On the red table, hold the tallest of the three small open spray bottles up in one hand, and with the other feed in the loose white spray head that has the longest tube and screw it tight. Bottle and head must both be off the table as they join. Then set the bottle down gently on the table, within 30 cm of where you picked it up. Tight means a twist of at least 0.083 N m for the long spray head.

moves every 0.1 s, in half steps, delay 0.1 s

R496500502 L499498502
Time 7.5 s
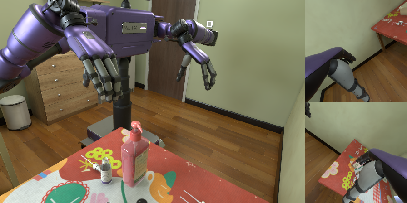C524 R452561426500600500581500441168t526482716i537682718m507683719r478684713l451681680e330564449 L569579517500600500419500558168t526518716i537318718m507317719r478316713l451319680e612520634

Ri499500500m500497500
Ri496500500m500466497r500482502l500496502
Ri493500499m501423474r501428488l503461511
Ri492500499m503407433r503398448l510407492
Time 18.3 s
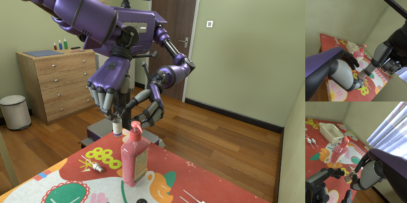C524 R469588415501600498464498407002t529561696i531599698m512579610r482575598l461573589e371462431 L481596425428539443438500578063t526463717i541373719m511373719r482430615l462431604e567575602

hold
hold
hold
hold
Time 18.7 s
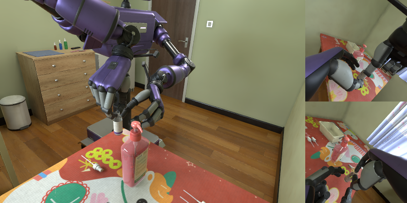C524 R469588416500600499464500407002t529561696i531599698m512579610r482575598l461573589e372461432 L481596425428539443438500578063t526463717i541373719m511373719r482430615l462431604e567575602

hold
R499498502
R499500502
hold
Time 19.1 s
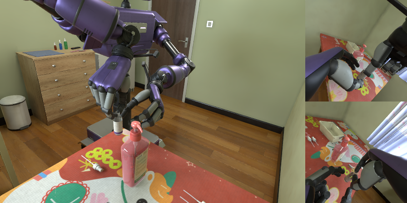C524 R469588416500600500464500407002t529561696i531599698m512579610r482575598l461573589e372461432 L481596425428539443438500578063t526463717i541373719m511373719r482430615l462431604e567575602

hold
hold
R509498511 Lt500498500
R521500523497500500500 Lt500494500i500502500m500502500r500500497l501500497
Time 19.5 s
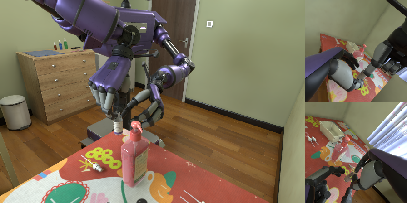C524 R469588417500600500464500407002t529561696i531600698m512579610r482575598l461573589e372461432 L481596425428539443438500578063t526463717i541373719m511373719r482430615l462431604e567575602

R530502530 Lt500498500i500501500m500501500r501500500l501500500
R533502529 Lt500493499i500504500m500504500r500500497l501500498
R527500524500498500500 Lt500497500i500504500m501504500r500500502l500500502
R520498520 Li500504500m501504500l500500501
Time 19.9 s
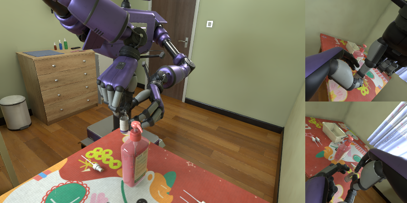C524 R476589422499600498464497407002t529561696i531599698m512579610r482575598l461573589e384456432 L481596425428539443438500578054t526457717i541376719m511376719r483430614l463431603e567575602

R511498513 Lt500503500i500499500m500499500
Lt500492498i500504499m500504499r500499498l501500498
Lt500499500i500503500m500503500r499500500l501500500
Lt500496500i500502500m500502500r500500499l501500499
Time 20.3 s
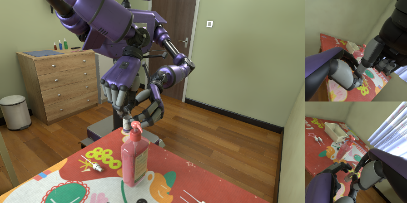C524 R478589424499600498464498407002t529561696i531599698m512579610r482575598l461573589e389455432 L481596425428539443438500578047t526453716i541380719m511380718r483429614l463431603e567575602

Lt500502502i500500501m500501501r500500501l500500501
R499496502 Lt500499501i500503501m500504501r500500501
Lt500497500i500504500
Lt500495500i500506500m500505500
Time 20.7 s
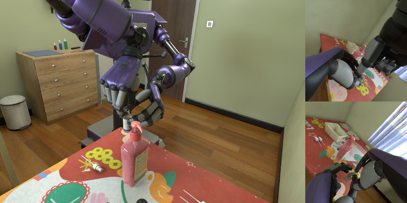C524 R478589424500600498464498407002t529561696i531599698m512579610r482575598l461573589e388455432 L481596425428539443438500578044t526453718i541382720m511383720r483430615l462431604e567575602

Lt500495500i500506500m500505500
Lt500497499i500502499m500503499
Rt502507497 Lt501488497i499506498m500507498r500499495l501499496
Lt501486496i499505498m499507497r500500495
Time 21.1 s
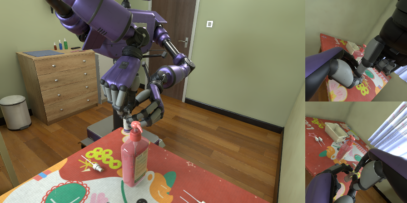C524 R478589424500600498464498407002t529561696i531599698m512579610r482575598l461573589e388455432 L481596425428539443438500578034t527449717i541388719m511388719r483430615l462431604e567575602

Lt501486497i499506499m499507497r500500495l502499496
L499498502m499507497r500499495l501499496
Lr500499495l501499496
Lt501488497i500504499m500506498r500499495l500499496
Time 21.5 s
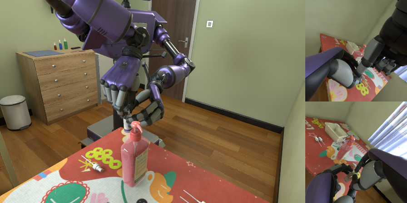C524 R478589424500600498464498407002t530561695i531600698m512579610r482575598l461573589e388455432 L481596425428539443438500578031t527447717i541390719m511389719r483429608l463430598e567575602

Rt501505499i501495498 Lt501490497i500503499r500499495l500499496
Rt500502499i500498499 Lt500491498m500505499r500499495l500499496
Rt500499500i500501500l500500501 Lt500492498i500502499r499499495l500499496
Rt500498500i500502500l500500501 Lr499499496l500499496
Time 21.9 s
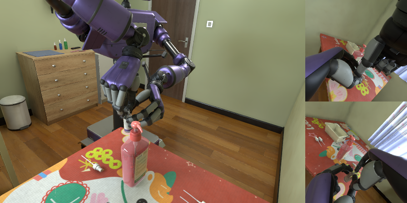C524 R478589424500600498464498407003t529560695i531600698m512579610r482575598l461573589e388455432 L481596425428539443438500578032t526447717i541390719m511388719r483428602l462428593e567575602

Rt500497500i500503500l501500500 Lr499498497l500499497
Rt500496500i499504500l501500500 Lm500504498
Rt500494500i499508500m500498509r501496505l501497506 Lr500497499
Rt500497500i499506500m500499510r500497506l501498505 Lt501491498m500505498
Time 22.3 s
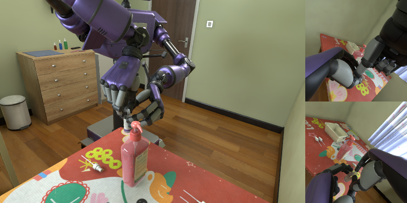C524 R478589424500600498464498407009t529556695i530604698m512579610r482575598l461573589e388455432 L481595425428539443438500578032t526447717i541390718m511388719r482426598l461427589e567575602

Rt500499500m499499510r500497511l502497510 Lt501490498i499503500m500506498
Rm499500510r500499507l501499506 Li499504499
R497496500t500498500i500502499m500499509l500501505 Lt500490498
R497482500t499494501i499505500m500499506r500500504l501500503 Li500504499
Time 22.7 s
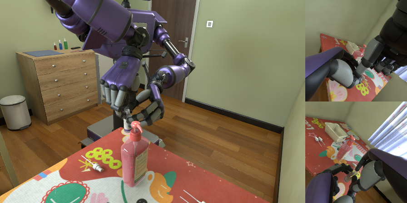C524 R478589424500600498464498407012t529554695i530610698m511576625r483571609l462570599e388455432 L481596425428539443438500578032t527447717i541390719m511388719r483425598l461427589e567575602

R497464500i499504500m500500503l501500503
R487444498500504500500t500497500m500500502r500500504e494490505
R471438496502506501500r500500503l501499502e478494506 Lt500492498i499503499
R446448485502510501500r500499503e458506504 Lm500505499
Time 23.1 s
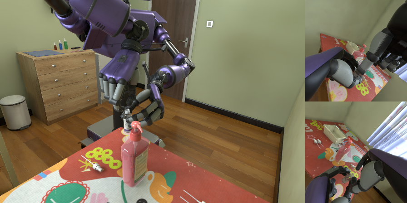C524 R477580424500600498463498407020t529549696i529614698m511576629r483571613l462570603e384453433 L481595425428539443438500578032t527447717i541390719m511388719r483425598l461427589e567575602

R429470475502516501500t500501500 Lt500493499i500502500
R432502465502516501500 Lm500504499
R446532455500514503500
R462556450499512504500 Lt500495499
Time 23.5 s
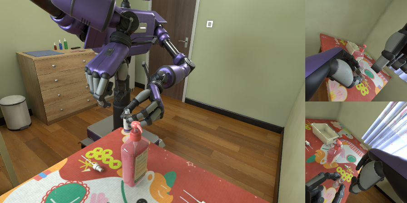C524 R464576418502600501455501411019t529550696i529615698m511576630r483570615l463569604e366459434 L481595425428539443438500578032t527447718i541389719m511388720r483425598l461427589e567575602

R473570446498510503500 Lt500497499i500501500m500503499
R475576442496508502500 Lt500498499m500502499r499501502l501501502
R473576443496508502500 Lt499499499i500500499r500502504l501502504
R474576444497508500500 Lr500502506l502502505
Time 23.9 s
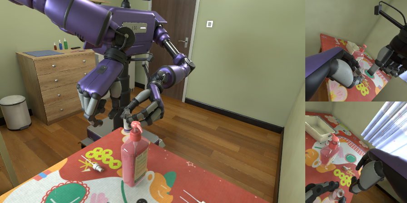C524 R460592406500600502449502414019t529550696i529615698m511576630r483570615l463569604e365466431 L481595425428539443437500578033t527448718i542389719m511388719r482426599l462428590e567575602

R476576445496508499500 Lt500496500r500501505l501501504
R477576443496508499500 Lt500493499i499501500m500503499r500500502l501500502
R476574445496508499500 Lt501489498i499504500m499505499r500499498l501499499
R476572448494508498500 Lm499506498r500499496l501499497
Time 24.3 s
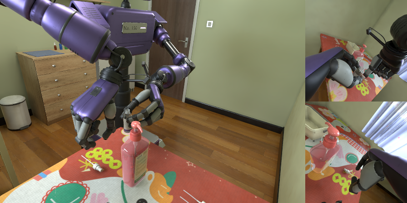C524 R456609394499600502444501417019t529550696i529615698m511576630r483570615l463569604e368472428 L481595425428539442437500578033t527448718i541389719m511388719r483427605l462429595e567575602

R479566455494506498500 Lt500491498r499499495l500499496
R486552472 Lt500493498i500503499m500505498r499499496l500499497
R493536490 Lt500495499i500502500m500504499l500499498
R496518502 Lt500497499i500501500m500503499l501500500
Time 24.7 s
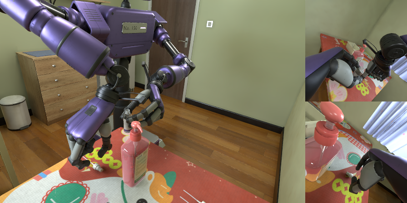C524 R453622385499600502441501419019t529550696i529615698m511576630r483570615l463569604e373478425 L481596425428539443437500578032t527447718i541390719m511389719r482426600l462428590e567575602

R496504502497500498500 Lr500500502l501501502
Lt499498499i500501499m500502499r500501504l501501503
Lt499498500r500502505l501502504
Lr500501504l501501504
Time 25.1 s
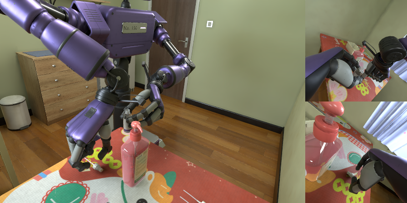C524 R453624385500600500441500419019t529550696i529615698m511576630r483570615l463569604e373479425 L481595425428539443438500578033t526449717i541390719m511389719r482427602l462428593e567575602

Lt500494499i500501500m500503499l501501502
Lt500493498r500499497l501499498
Lr500499496l501499497
Lt500496499
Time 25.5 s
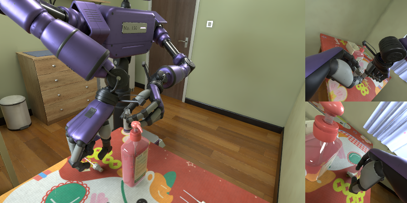C524 R453624385500600500441500419019t529550696i529615698m511576630r483570615l463569604e373479425 L481596425428539443438500578032t526447717i541390719m511388719r482427603l462429594e567575602

hold
Lt500495499
Lr500499499l500499499
R497502500t500502500i500498499 Lt500495499
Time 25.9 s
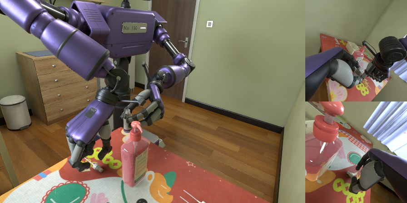C524 R453624385500600500441500419019t529550696i529615698m511576630r483570615l463569604e373479425 L481596425428539443438500578032t526448717i541390719m511388719r483426602l462429592e567575602

R497512500t501504499i501496498m500500496r500501496l500500497
R499520502500498500500t500501500i500498500m500501500r499500500l500499500
R499522502t500502499i500497499m500500498r500500498l500500498
R499520502498498499500t500498501i500501501m500500503r500500502l501500502
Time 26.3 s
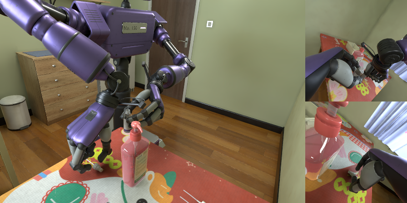C524 R453627385500600500442500419016t529552695i530612698m511576628r482570614l462568603e375480424 L481596425428539443438500578032t526448717i541390719m511388719r483426601l462428592e567575602

R497516500t500499500r500500502
R496512502i500501501
R496504502500500500500
hold
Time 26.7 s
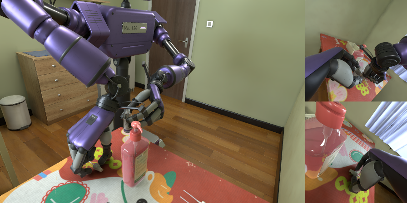C524 R453631385500600500442500418017t529551695i530613698m511576630r483570616l463569604e377481423 L481595425428539443438500578032t526448717i541390719m511388719r483426601l462428592e567575602

Rt500505500i500496500
Rt500506500i500495500
Ri500495500
Ri501495500
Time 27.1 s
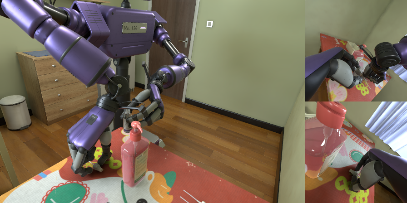C524 R453631385500600500442500418010t530556695i530610698m511576630r483570616l463569604e377481423 L481596425428539443438500578032t526448717i541390719m511388719r483426601l462428592e567575602

Ri501495500
Rt500501500i501495500
Rt500502500i500495500
R497498500t500503500i500495500
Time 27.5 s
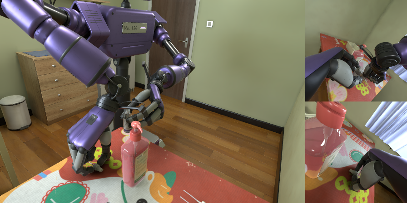C524 R453631385500600500442500418006t530558695i531605698m511576630r483570616l463569604e377481423 L481596425428539443438500578032t526448717i541390719m511388719r483426601l462428592e567575602

Rt500499500i500499499m499500499r500500499
Rt500502499i500498498m500500496r500501496l500500497
Ri500497498m500499494r500500495l501500495
Rt500505499i500496499m500499494r500500495l501501495
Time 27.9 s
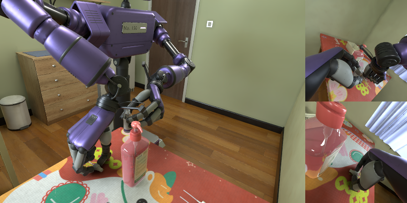C524 R453631385500600500442500418005t529558695i531603697m511576627r483571613l463569602e377481423 L481596425428539443438500578032t526448717i541390719m511388719r483426601l462428592e567575602

Rm500500494r500500495l501501496
Rm500500494r500501495l501501496
Rm500500495r500501495l501501496
R497496500m500500495r500501495l501501496
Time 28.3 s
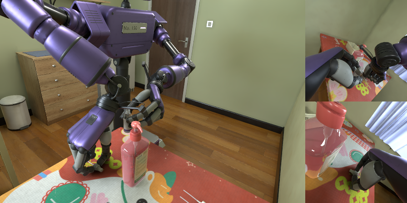C524 R453631385500600500442500418004t529559695i531603698m511575619r483571607l463570596e377481423 L481595425428539443438500578032t526448717i541390719m511388719r483426601l462428592e567575602

R496482502m500500495r499501495l500501496
R498464503500498497500t501504499i501495499m500500495r499501495l500501496
R505438511500494493500m500501496l500501497
R513422517499492487500t501505498i501495498m500502497r500502497l500501497e452496512
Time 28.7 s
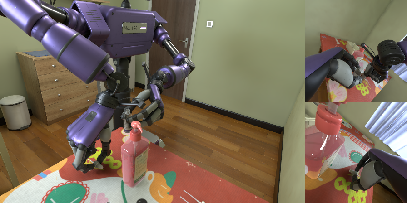C524 R454626386502600500443501418004t529559696i531602698m511575613r483571601l462572591e374480424 L481596425428539443438500578032t526448717i541390719m511388719r483426601l462428592e567575602

R521418523500488480500
R525424526502486477500m500502498r499503498l500501499
R527428527501486476500
R527426527501486476500
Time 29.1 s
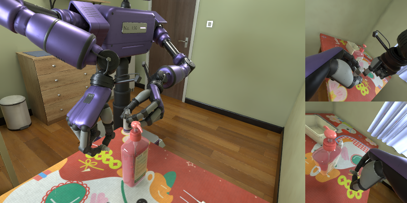C524 R460609391518598501453509412005t530559695i531602698m511578610r482574598l461573589e352485429 L481596425428539443438500578032t526448717i541390719m511388719r483426601l462428592e567575602

R523428527502486477500
R521432523502488477500
R521438523501488478500
R524440525502486477500
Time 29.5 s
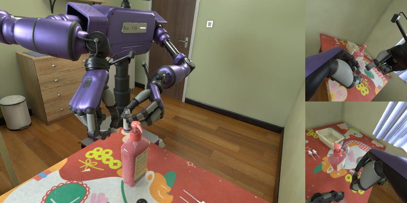C524 R468594397534594505465517408005t530559695i531602698m511579609r482574598l461573589e333506435 L481595425428539443438500578032t526448717i541390719m511388719r483426601l462428592e567575602

R525436526502486474500e482558514
R528434526500484473500e485536514
R530432530501482471500
R532430531501482468500
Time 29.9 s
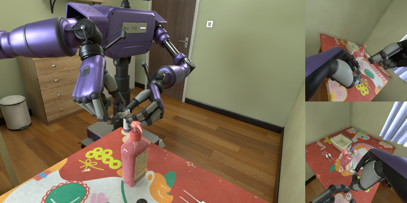C524 R476579403550586510479523405005t530559695i531602698m511579609r482574598l461573589e326531441 L481595425428539443438500578032t526448717i541390719m511388719r483426601l462428592e567575602

R526438529500482466500
R519450529502480464500
R508466526502480464500e482582549
R499480522502480464500e480582557
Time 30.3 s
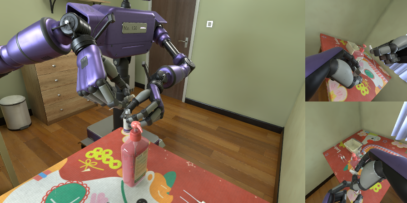C524 R482566409566573519498526404005t530559695i531602698m511579609r482574598l461573589e323552449 L481596425428539443438500578032t526448717i541390719m511388719r483426601l462428592e567575602

R495488521502480464500
R491492518502482464500
R491496518502482464500
R491496518503482462500
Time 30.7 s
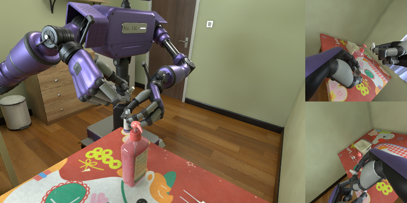C524 R483563414577556531519525405005t530559695i531602698m511579609r482574598l461573589e318573464 L481596425428539443438500578032t526448717i541390719m511388719r483426601l462428592e567575602

R491496516503482462500
R491496516502482464500
R493496517503484465500
R493496517503484465500
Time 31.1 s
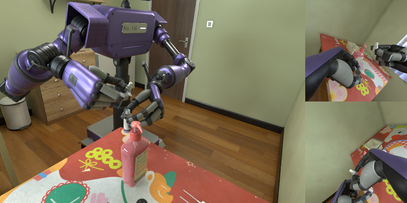C524 R482560418583535544540519410005t530559695i531602698m511579609r482574598l461573589e319590480 L481596425428539443438500578032t526448717i541390719m511388719r483426601l462428592e567575602

R493496517503482465500
R495498516502482467500
R497498515502484467500
R497496515502486470500
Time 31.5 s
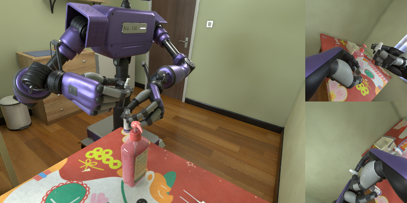C524 R481558423582514556555508417005t530559695i531602698m511579609r482574598l461573589e327604490 L481596425428539443438500578032t526448717i541390719m511388719r483426601l462428592e567575602

R498498513502488477500
R499498509502492484500
R498498506503494492500
R496498505501498498500
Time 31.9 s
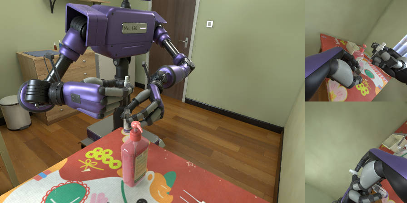C524 R481557425578500562562499422005t530559695i531602698m511579609r482574598l461573589e338614496 L481595425428539443438500578032t526448717i541390719m511388719r483426601l462428592e567575602

hold
hold
hold
hold
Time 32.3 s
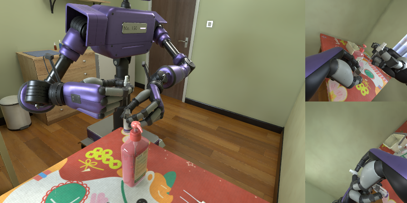C524 R481557426578500563563500422005t530559695i531602698m511579609r482574598l461573589e338614496 L481595425428539443438500578032t526448717i541390719m511388719r483426601l462428592e567575602

hold
R499500502
hold
hold
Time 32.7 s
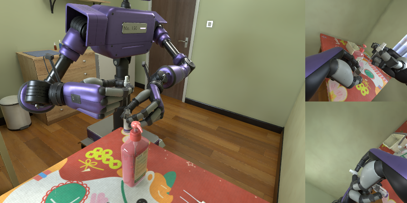C524 R481557425578500563563500422005t530559695i531602698m511579609r482574598l461573589e338614496 L481595425428539443438500578032t526448717i541390719m511388719r483426601l462428592e567575602

hold
R506510502500500503500 Lt500493499i499504499m500504499r500501500l501501501
R512522501501500506500 Lt501484496i499508498m500508498r500501501l501501502
R507530500 Lt502474492i498513496m500513495l501500501
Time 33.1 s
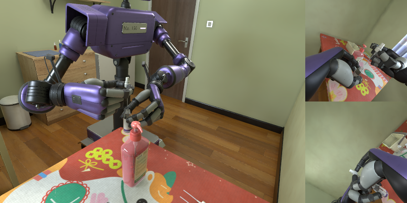C524 R482559426578501563563501422005t530559695i531602698m511579609r482574598l461573589e338614496 L481595425428539443438500578032t526447718i541390719m511388719r483426601l462428592e567575602

R499534502 Lt502471491i498513496m499514495r499499498l501499499
R496542502 Li498514496m499515495r499498497l500499497
R497550500 Lr499498496l500499497
R499560502
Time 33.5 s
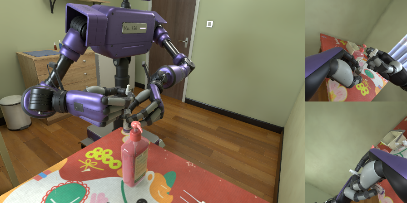C524 R482567425578502563563501422005t530559695i531602698m511579609r482574598l461573589e339616498 L481595425428539443438500578029t526446717i541391719m511389720r482425600l462427591e567575602

R497568500
R496560502
R496542502
R499520502
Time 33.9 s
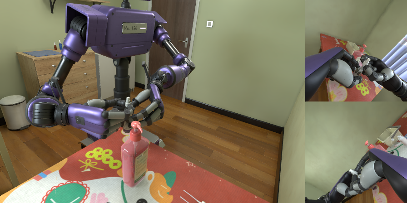C524 R482581425578501563563501422005t530559695i531602698m511579609r482574598l461573589e342620504 L481596425428539443438500578029t526446717i541392719m511389720r482425598l461427589e567575602

hold
hold
Rt500504499r500501499
hold
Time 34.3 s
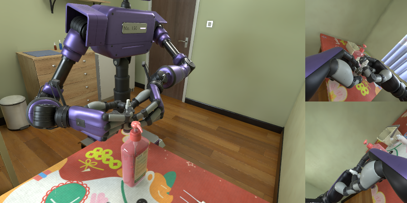C524 R482582425578501563563502422005t530559695i531602698m511579609r482574598l461573589e342620505 L481595425428539443438500578029t526446717i541392719m511389720r482425598l461427589e567575602

hold
R498500503494500498500
R498502503488500496500
R498504503485500494500
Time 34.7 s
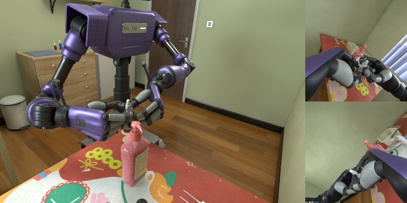C524 R482583425578503563563499422005t529559696i531602698m511579609r482575598l461573589e342620505 L481596425428539443438500578029t526446717i541392719m511389720r482425598l461427589e567575602

R498504503488500493500
R498504503494500495500
R498504503
R498504503
